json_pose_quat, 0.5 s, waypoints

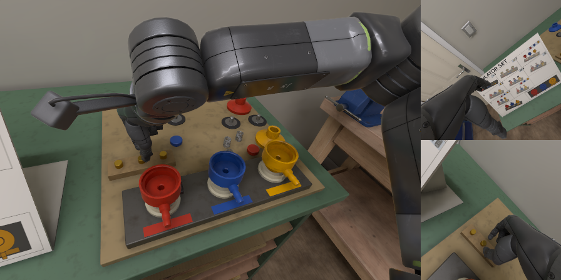R 487 -29 64, 0 0 -100, 97 24 0, 9, tips 15 29 124, 15 64 126, 6 43 74, -10 41 66, -21 39 60. L 329 402 333, 0 0 -100, -100 0 0, 96, tips 15 12 123, 21 -106 124, 4 -106 125, -13 -107 122, -28 -104 102. Base. Head -22 30. Camera 203 -32 346, 66 -32 -68, -36 -93 9
{"right": {"position": [0.487, -0.029, 0.064], "rotation": [0.002, -0.616, -0.788, 0.000], "gripper": 0.009, "thumb": [0.015, 0.029, 0.124], "index": [0.015, 0.064, 0.126], "middle": [0.006, 0.043, 0.074], "ring": [-0.010, 0.041, 0.066], "little": [-0.021, 0.039, 0.060]}, "left": {"position": [0.329, 0.402, 0.333], "rotation": [0.001, 0.707, -0.707, 0.000], "gripper": 0.096, "thumb": [0.015, 0.012, 0.123], "index": [0.021, -0.106, 0.124], "middle": [0.004, -0.106, 0.125], "ring": [-0.013, -0.107, 0.122], "little": [-0.028, -0.104, 0.102]}, "base": [0.000, 0.000, 0.000], "head": [-0.380, 0.516]}

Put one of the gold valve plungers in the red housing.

{"right": {"position": [0.486, -0.026, 0.043], "gripper": 0.001, "thumb": [0.015, 0.034, 0.124], "index": [0.015, 0.059, 0.126], "ring": [-0.010, 0.041, 0.067], "little": [-0.021, 0.039, 0.059]}, "left": {"position": [0.329, 0.401, 0.333]}, "head": [-0.377, 0.516]}
